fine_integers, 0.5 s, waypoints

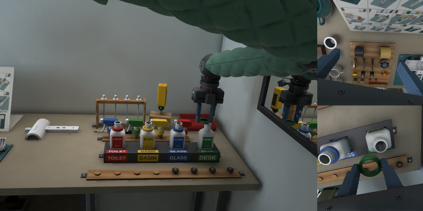R 706 -598 982, 0 1 -100, 18 -98 -1, 41. L 716 568 1108, 0 0 -100, 0 -100 0, 110. Base. Camera -257 -467 1383, 93 5 -35, 8 -99 7
70638,-59761,98190,-31195,-2880,59,4075,71645,56800,110770,31409,-10,-40,11000,0,0,0

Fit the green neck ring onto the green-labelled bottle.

73754,-62046,97813,-31255,-2894,14,3101,71627,56802,110784,31405,-10,-51,11000,-1,-2,2
